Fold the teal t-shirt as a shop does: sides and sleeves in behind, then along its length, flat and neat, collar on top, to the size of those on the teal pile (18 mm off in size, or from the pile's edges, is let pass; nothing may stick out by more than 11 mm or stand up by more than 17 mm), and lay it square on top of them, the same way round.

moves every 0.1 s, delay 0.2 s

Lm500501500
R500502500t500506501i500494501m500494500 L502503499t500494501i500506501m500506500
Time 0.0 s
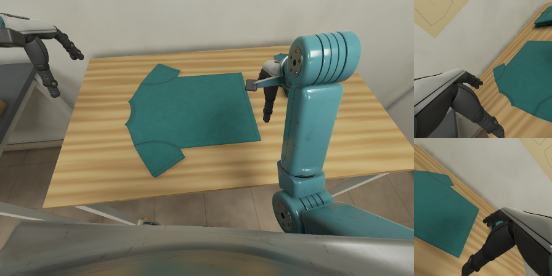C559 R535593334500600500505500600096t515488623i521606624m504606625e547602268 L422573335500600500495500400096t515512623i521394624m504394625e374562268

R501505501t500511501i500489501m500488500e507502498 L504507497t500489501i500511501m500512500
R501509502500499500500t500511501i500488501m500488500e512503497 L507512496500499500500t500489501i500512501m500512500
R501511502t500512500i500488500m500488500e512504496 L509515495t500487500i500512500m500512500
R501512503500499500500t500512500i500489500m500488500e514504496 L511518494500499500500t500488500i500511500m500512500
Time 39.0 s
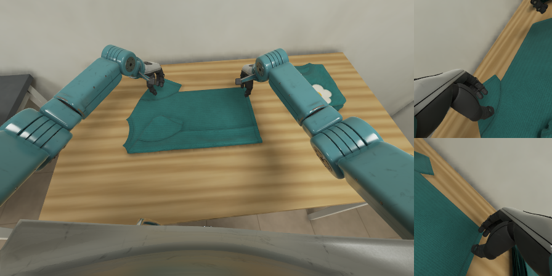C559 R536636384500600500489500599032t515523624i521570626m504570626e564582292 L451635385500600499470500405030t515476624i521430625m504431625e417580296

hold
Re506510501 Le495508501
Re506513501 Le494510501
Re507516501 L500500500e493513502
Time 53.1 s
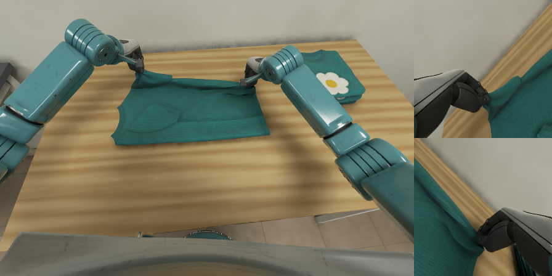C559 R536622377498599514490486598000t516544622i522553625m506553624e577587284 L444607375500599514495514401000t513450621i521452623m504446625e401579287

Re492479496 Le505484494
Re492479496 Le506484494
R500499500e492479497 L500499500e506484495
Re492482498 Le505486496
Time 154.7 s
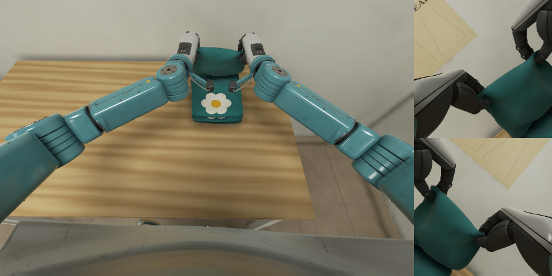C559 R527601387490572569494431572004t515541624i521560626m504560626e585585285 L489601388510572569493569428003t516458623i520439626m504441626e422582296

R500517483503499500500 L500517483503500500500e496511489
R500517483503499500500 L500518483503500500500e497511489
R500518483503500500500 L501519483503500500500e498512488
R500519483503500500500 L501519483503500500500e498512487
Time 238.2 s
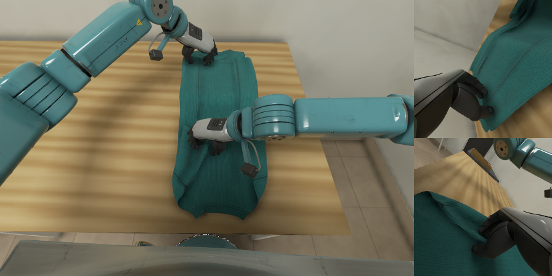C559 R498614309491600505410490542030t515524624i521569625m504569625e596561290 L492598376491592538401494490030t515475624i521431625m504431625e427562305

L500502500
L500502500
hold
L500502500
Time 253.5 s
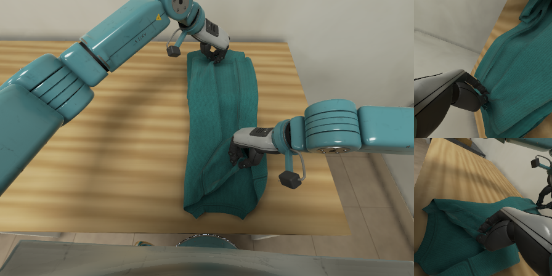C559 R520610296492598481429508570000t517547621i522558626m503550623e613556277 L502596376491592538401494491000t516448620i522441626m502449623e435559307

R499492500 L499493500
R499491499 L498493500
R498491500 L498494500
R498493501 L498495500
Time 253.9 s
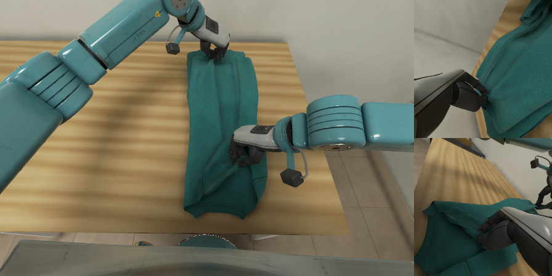C559 R519607296492598481429508570000t517547621i522558626m503550623e613555278 L502593376491592538401494491000t516448620i522441626m502449623e435559307

R497495501 L497496500500500501500
R496498501 L496497500
R495502502 L495500500
R495506502501500499500 L494503499
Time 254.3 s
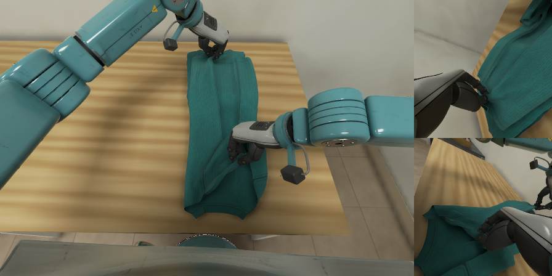C559 R518604296492598481429508570000t517547621i522558626m503550623e613554279 L501591376490592538401493491000t516448620i522441626m502449623e435558307

R496508501 L496506499
R498509500502500500500 L497507500
R500509501 L498507500
R500508500502500500500 L499507500
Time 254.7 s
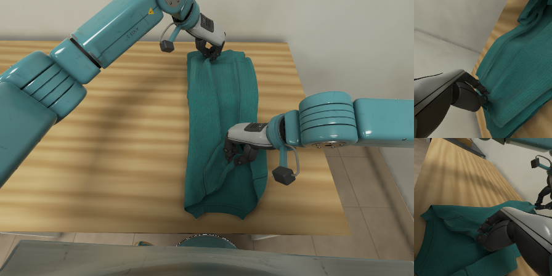C559 R517607297493598482429508570000t517547621i522558626m503550623e611556281 L499593376490592538401493491000t516448620i522441626m502449623e433558307

R500507500 L500506500
R500507500501500500500 L500505500
R500506500 L500504500
R500505499501500500500 L500504500
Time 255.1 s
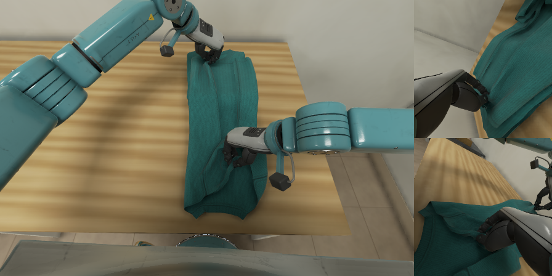C559 R516610297493598484429507570000t517547621i522558626m503550623e610558280 L499595376490592538401493491000t516448620i522441626m502449623e432560306

hold
hold
hold
hold
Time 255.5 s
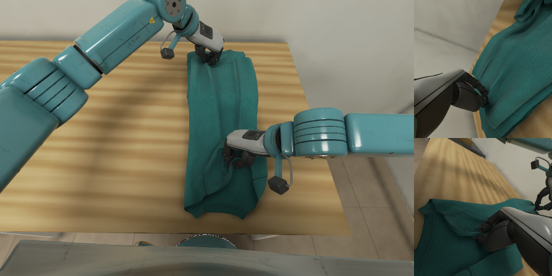C559 R516612297493599485429506570000t517547621i522558626m503550623e610560279 L499597376490592538401493491000t516448620i522441626m502449623e432561306

R499496501e499495503 L500498500
R497492501e498493505 L499496500
R494489500 L498495501
R492487500 L497494501
R491485500501500500500 L496493500
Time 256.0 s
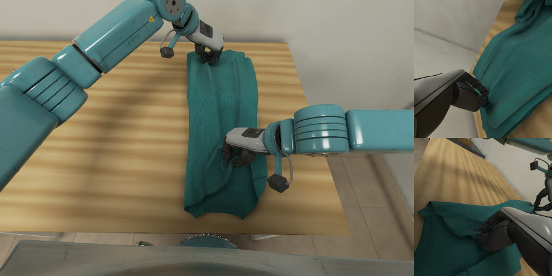C559 R516610297493599485429506571000t517547621i522558626m503550623e610558280 L498596376490592538401493491000t516448620i522441626m502449623e432560306

R490484500 L495492500500500499500
R488483499 L495492501
R486482500501500500500 L494492501
R485482500 L494493500
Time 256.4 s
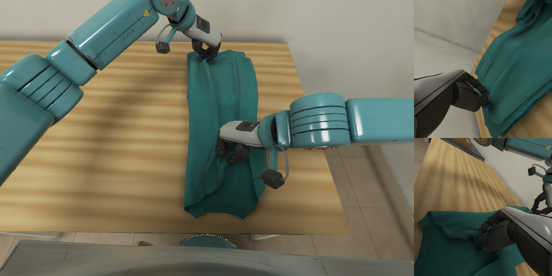C559 R512603297493599486429505571000t517547621i522558626m503550623e607556284 L497593376491592538401494491000t516448620i522441626m502449623e431559306

R484483500501500501500 L493493500
R483485500502500501500 L493494501
R482485500502500500500 L493494501
R483487500502500500500 L492495500
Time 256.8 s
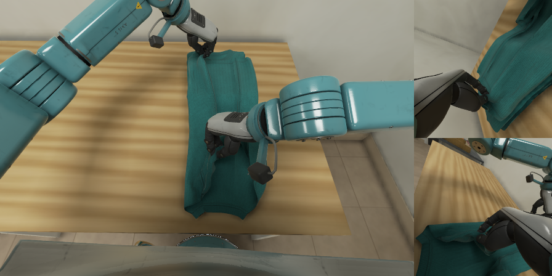C559 R505596297492599488429503571000t517547621i522558626m503550623e600553290 L494590376491592538401494491000t516448620i522441626m502449623e429558307

R484488500502500500500e482491512 L492495500
R485490500e483492510 L493497500
R486492500501500500500e484495508 L493497500
R488494500501500500500e487496506 L494498500
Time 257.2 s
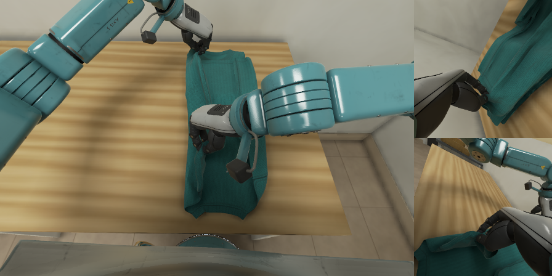C559 R498590297492599491429501571000t517547621i522558626m503550623e592550295 L491587376491592538401494491000t516448620i522441626m502449623e426557306

R491495500501500500500 L496499500
R495497500 L498499500
L499500500
hold
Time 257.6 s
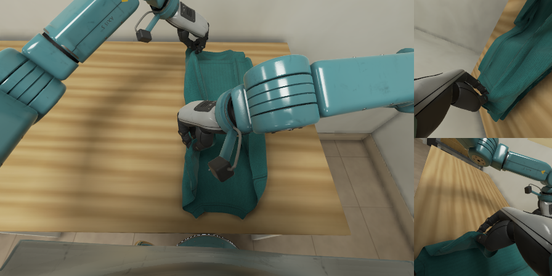C559 R493588297493599492429501571000t517547621i522558626m503550623e586548298 L488587377491592538401494491000t516448620i522441626m502449623e425557306

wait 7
R503502500 L502500500
R507503500 L503501500
R510505500499500500500 L505501500
R511506500 L505502500
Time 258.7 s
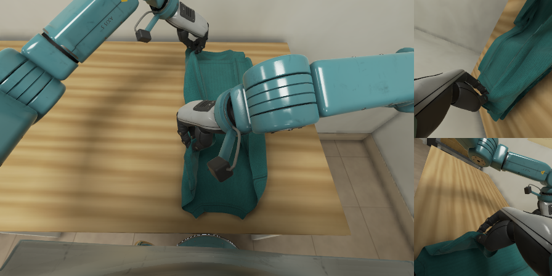C559 R493588297493599492429501571000t517547621i522558626m503550623e587549298 L488587377491592538401494491000t516448620i522441626m502449623e425557306

R512508500499500500500 L506503500
R513509500499500500500 L506503500
R515510500498500500500 L507504500
R516512500 L507504500
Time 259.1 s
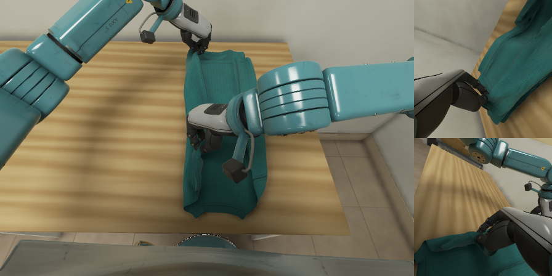C559 R498591297492599491429501571000t517547621i522558626m503550623e592550296 L491588377491592538401494491000t516448620i522441626m502449623e426557306

R516513500498500500500 L507505500
R516513500 L507505500
R516514500499500499500 L506506499
R516515501499500500500 L506506499
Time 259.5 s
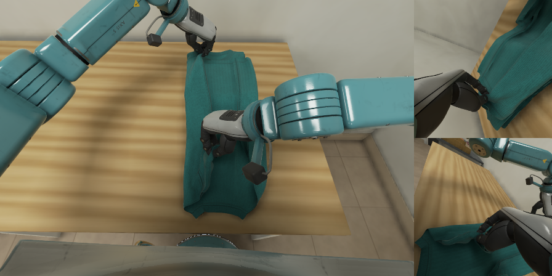C559 R505595297492599488429503571000t517547621i522558626m503550623e599553291 L494590377491592538401494491000t516448620i522441626m502449623e429558307

R515516501499500500500 L505507499
R513516501499501500500 L504507500
R510515500499501500500 L504507500
R508515500 L504506500
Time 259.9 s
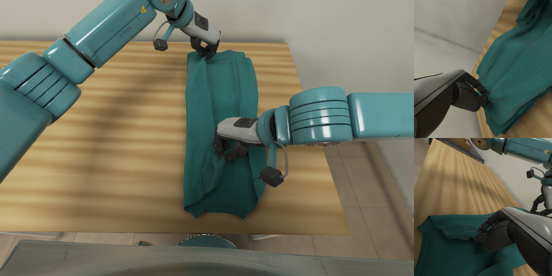C559 R511602297493599487429504570000t517547621i522558626m503550623e606555285 L496592376491592538401494491000t516448620i522441626m502449623e430559306

R506514500 L503506499
R504512500e503502497 L502505500
R502510500 L502504500
R501508500 L501504500
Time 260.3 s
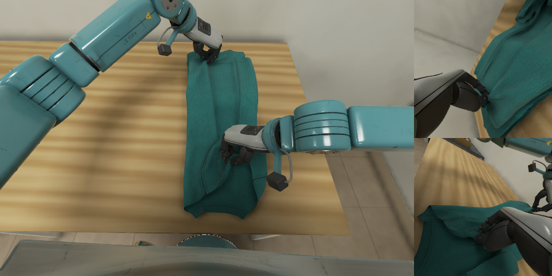C559 R515608297492599486430505571000t517547621i522558626m503550623e609558281 L498595376491592538401494491000t516448620i522441626m502449623e432560306

R501505500
hold
L500500500
hold
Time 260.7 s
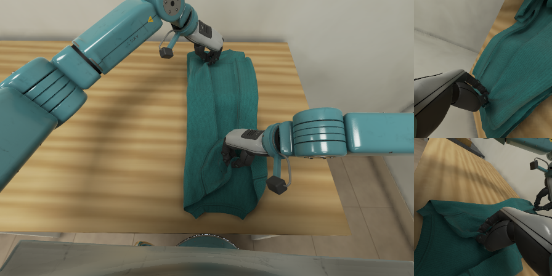C559 R516611297493599486430505571000t517547621i522558626m503550623e610559280 L498596376491592538401494491000t516448620i522441626m502449623e432561306

hold
R501500501
R503499502
R504499503 L501500500
R504499502 Lt505476484
Rt502522489i497478490m502495498 L501500500t503484491i497524489m502505497
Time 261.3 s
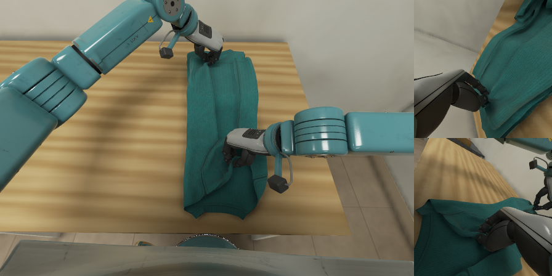C559 R516611298493599486430505571000t517547621i522558626m503550623e610559280 L498596376491592538401494491000t516448620i522441626m502449623e432561306

R501500500t500504498i498490496m501502500 L502500500t501501500i498512495m502499500
R501500499t499489502i498500499m501508502 L503500500t500516505i499501499m501492502
R501499498t498489503 Lt499517505i498502499m501493502
R501499499t498483503i498504499m500512502 L502499500t499524505i498499498m501488502
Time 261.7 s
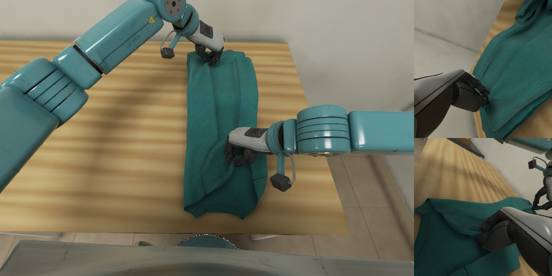C559 R517611298493599486430505571000t517546622i523558626m504551623e611558279 L499596376491592538401494491000t516448620i523441627m503449623e432561306

R501499499t499490502i500503500m500506501 L502499500t499513502i499500499m501495501
Rt500493500i500506500m500506500 L503500500t500509500i500494500m500494500
R501500499t500499500i501503501m500501500 Lt500501500i500497501m500499500
R502500499t500496500i500506501m500504500 L502500500t500503500i500493501m500495500
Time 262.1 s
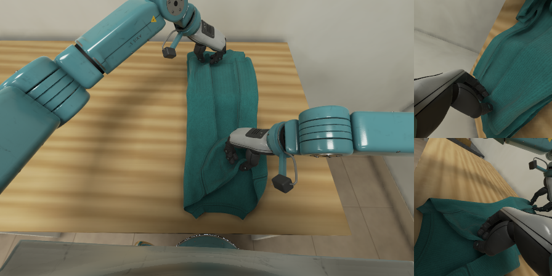C559 R518611298493599486430505571016t515531625i521561625m504562625e612558279 L500596376491592538401494491016t515470625i521441625m504438626e433560306

Rt500498500i500503500m500502500 L503499500t500501500i500497500m500498500
R501499499t500495500i500505500m500506500 L503499500t500505500i500494500m500494500
R501498498m500504500 L502499500t500504500
R501495499 L502499500
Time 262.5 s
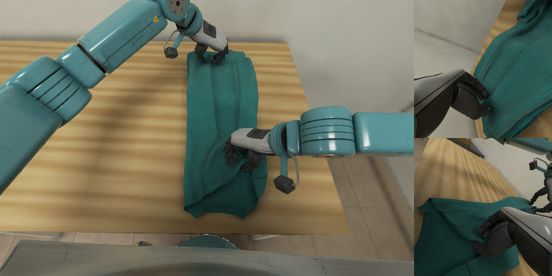C559 R518611297493599486430505571022t515528625i521566626m504565625e612558278 L501596376491592538401494491022t515472624i521435626m504435625e434560306

R501491500 L502498500m500499500
R501487500500499500500 L501496500
R502485500501499500500 L500495499
R502484500 L501495499
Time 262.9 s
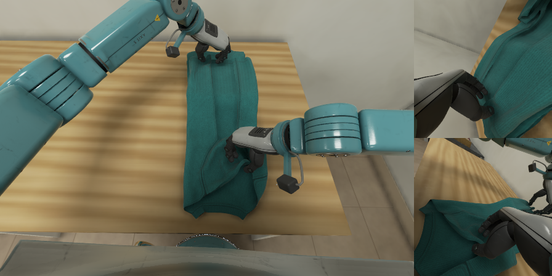C559 R519608297493599486430505571029t515525624i521569625m504569625e613557278 L502595376491592538401494491030t515476624i521431626m504431625e435560306

R502483501501499500500 L501495499
R504482503502496500500 L501494499
R505482506503493500500 L500494499
R507481511503492499500 L499493499
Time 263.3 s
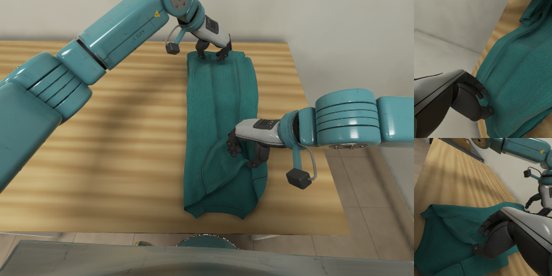C559 R520601297493599487428504569029t515525624i521569625m504569625e614553278 L502593376491592538401494491030t515476624i521431626m504431625e435559307

R508481516504492499500 L499493500
R509481521504492500500 L498492499
R509482524504491500500 L498492498
R507484525505491500500e501487500 L496492498
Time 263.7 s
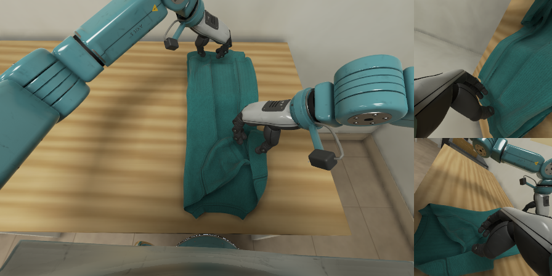C559 R523593303495600492420501561029t515525624i521569625m504569625e616547277 L502590375491592538401494491030t515476624i521431626m504431625e434558307

R506487526505491499500 L496492498
R506489527505492499500 L495491498
R505491528506492498500 L494492498
R504492530507493498500 L494492498
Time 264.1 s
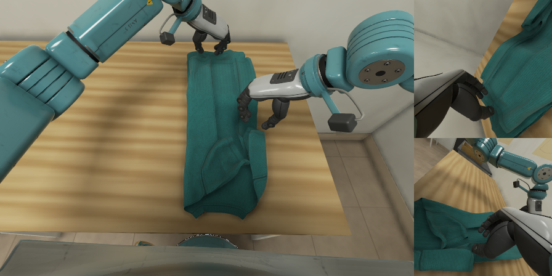C559 R526586314496600498413498549029t515525624i521569625m504569625e617542277 L500587374491592538401494491030t515476624i521431626m504431625e433557307

R504492531507493498500 L494492497
R505493532507493498500 L494492497499501500500
R506494532507493498500 L494493497
R506496532507493498500 L494493498
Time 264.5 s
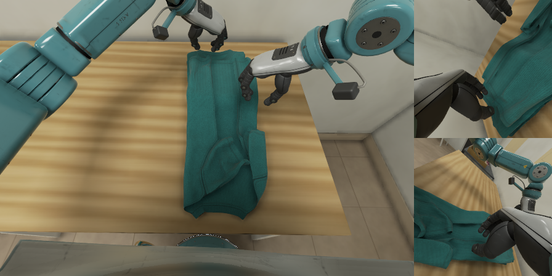C559 R528583328499600508408496539029t515525624i521569625m504569625e614541280 L498583373491592538401494491030t515476624i521431626m504431625e430555307

R505497532507493498500 L495493497499500500500
R504499530506494498500e490498510 L494493497
R504500529506495497500 L494494497
R502501528506495496500 L494495497499500500500
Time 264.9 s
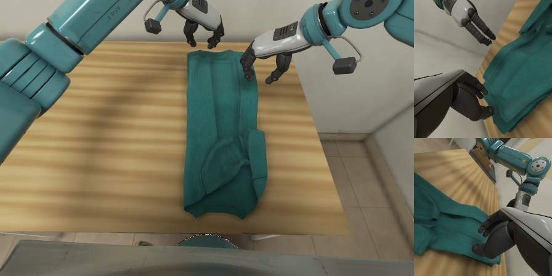C559 R531581342500599517404495529029t515525624i521569625m504569625e611541284 L495580372491592537401494492030t515476624i521431626m504431625e428554307

R500502527506495496500 L494495496
R499503526505496496500 L494495496498500500500
R498504525505496496500 L494495497
R496505523505496496500 L495496497
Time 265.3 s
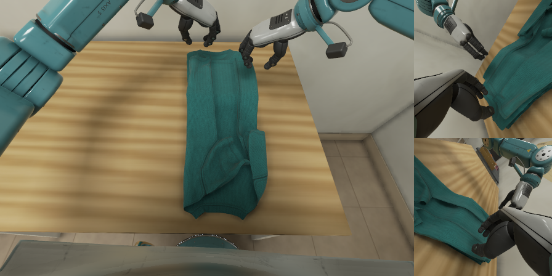C559 R532581352503597524402498522029t515525624i521569625m504569625e605541289 L493578371491593536401494492030t515476624i521431626m504431625e425553307

R496505522505497496500 L495496497
R496505520504497497500 L495497497499500500500
R496505518504497497500 L495497497
R496505516503497497500 L496497498
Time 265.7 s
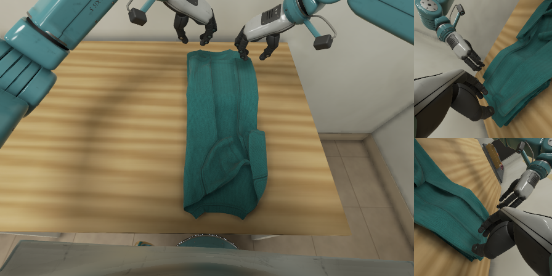C559 R530583363507595531401502517029t515525624i521569625m504569625e598541293 L491576369491593535401494492030t515476624i521431626m504431625e423553307

R496505515503498498500 L496498498499500500500
R497505512503498498500 L497498498
R498504510 L498498498
R498502506501499499500e495498501
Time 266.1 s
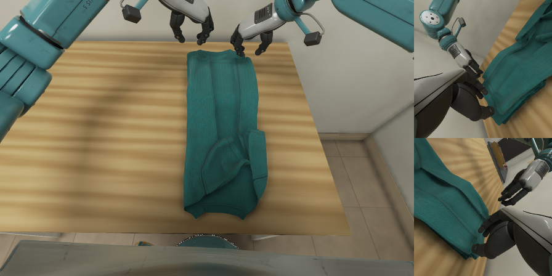C559 R529585371509593536401505512029t515525624i521569625m504569625e591543297 L488575368491594534401493492030t515476624i521431626m504431625e422553307

Re498496501
hold
R501500500 L500501500
hold
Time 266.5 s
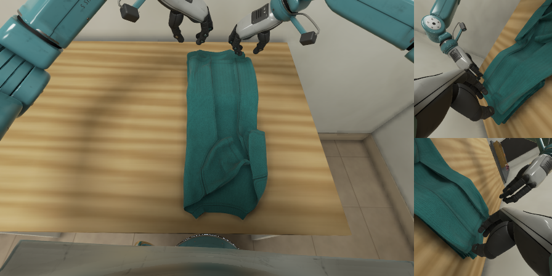C559 R528586373510592538401507511029t515525624i521569625m504569625e589542298 L488574368491594533401493492030t515476624i521431626m504431625e421552307

hold
hold
L501500498500501500500
L503501496499503499500
L505502493499506497500e498501499
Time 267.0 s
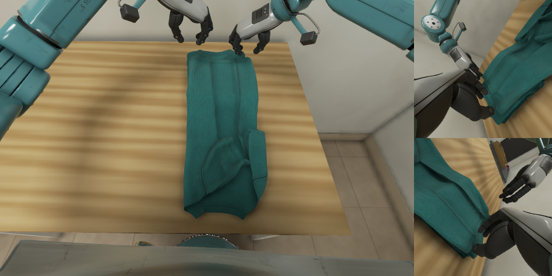C559 R528586373510592538401507511029t515525624i521569625m504569625e589542298 L488574368491594533401493492030t515476624i521431626m504431625e421553306

L508502491499509496500e496501498
L509502488499511495500e495502498
L511502485499513493500e494505497
L513501481499515491500e493506497
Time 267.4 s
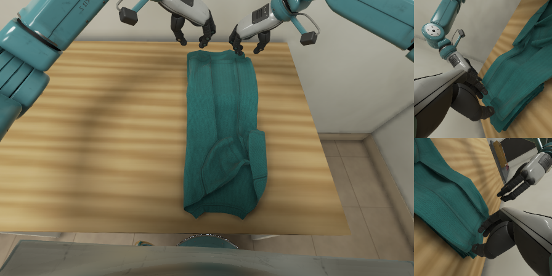C559 R528586373510592538401507511029t515525624i521569625m504569625e589542298 L491575365497594533400497500030t515476624i521431626m504431625e420553306

L514499479500517489500e492506496
L514497477500517487500e492506496
L515495474500518485500e491507495
L515492472500518483500e491507495
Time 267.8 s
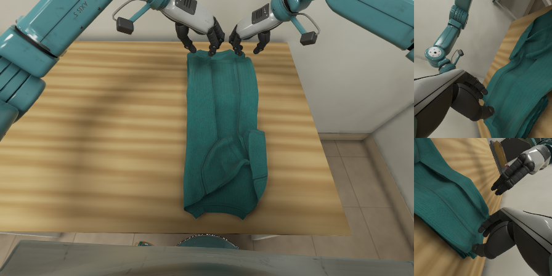C559 R528586373510592538401507511029t515525624i521569625m504569625e589542298 L497575357516594531403510522030t515476624i521431626m504431625e418555305

L514489472500517481500e490508494
L513485472500516478500e490508493
L511481473500514476500e489508493
L508478475500511474500e488509492
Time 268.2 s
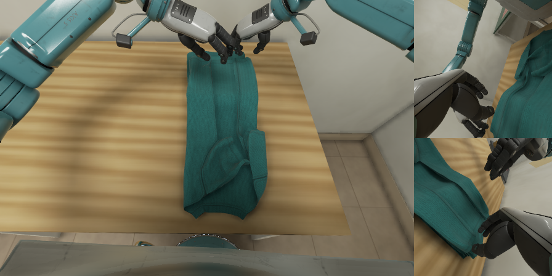C559 R528586373510592538401507511029t515525624i521569625m504569625e589542298 L504571345546586523417532546030t515476624i521431626m504431625e413558303

L505476478500509473500e488509491
L502473481500506473500e488509491
L500470486499502473500e488508491
L497470493497497473500e487508490
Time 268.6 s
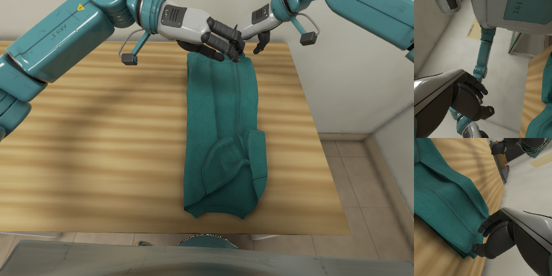C559 R528586373510592538401507511029t515525624i521569625m504569625e589542298 L509561334577562514443558558030t515476624i521431626m504431625e408562299

L494470501495493474500e487506490
L492472508494489477500e488504491
L491474517492485481500e488501492
L492479523489481487500e489499493
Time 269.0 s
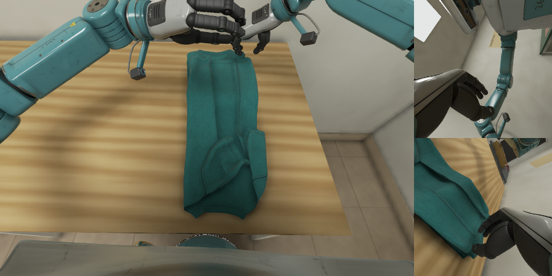C559 R528586373510592538401507511029t515525624i521569625m504569625e589542298 L508547331595528515468577554030t515476624i521431626m504431625e403564295

L493486528486479493500e489495494
L494495530483479499500e489492496
L495505528481480506500e490489498
L496516522481483512500e491487499
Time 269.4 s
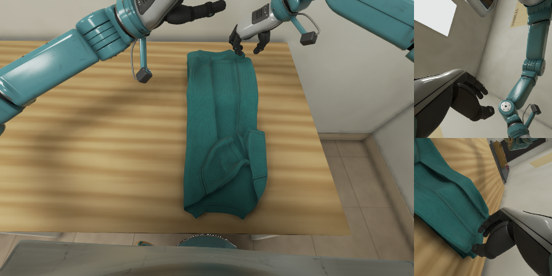C559 R528586373510592538401507511029t515525624i521569625m504569625e589542298 L505538341592514538473590534030t515476624i521431626m504431625e398564292

L496524513481487517500
L496530503481490520500e492487499
L494533495481493521500e493488498
L493536486482497523500e494488498
